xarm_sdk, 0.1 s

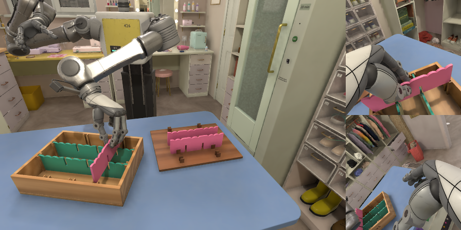R 489 -213 345, 50 75 -42, 76 -62 -20, 104, tips 9 -10 133, 25 112 135, 7 113 135, -11 113 131. L 812 207 116, 36 7 -93, 1 -100 -7, 1, tips 17 -41 134, 25 -58 135, 6 -58 135, -11 -46 60. Base. Camera 1222 444 454, -87 -12 -49, -14 99 1
right.set_servo_cartesian([488.7, -212.9, 345.3, -154.4, -62.1, 27.7])
right.set_gripper_position(850)
right.move_thumb(8.8, -10.0, 133.1)
right.move_index(24.9, 112.3, 134.9)
right.move_middle(6.5, 112.7, 135.3)
right.move_ring(-11.4, 113.1, 131.3)
left.set_servo_cartesian([812.1, 207.0, 116.3, -175.4, -21.3, -1.3])
left.set_gripper_position(6)
left.move_thumb(17.0, -41.1, 133.7)
left.move_index(25.2, -58.2, 135.4)
left.move_middle(6.3, -57.9, 135.3)
left.move_ring(-10.8, -46.3, 60.1)
base.move(0.0, 0.0, 0.0)

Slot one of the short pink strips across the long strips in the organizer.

right.set_servo_cartesian([488.5, -212.9, 345.3, -154.3, -62.1, 27.7])
left.set_servo_cartesian([811.7, 206.3, 106.2, -175.5, -21.3, -1.3])
left.set_gripper_position(0)
left.move_thumb(16.0, -51.2, 130.9)
left.move_index(24.3, -52.7, 133.4)
left.move_middle(6.8, -54.1, 133.9)
left.move_ring(-10.7, -46.2, 60.4)
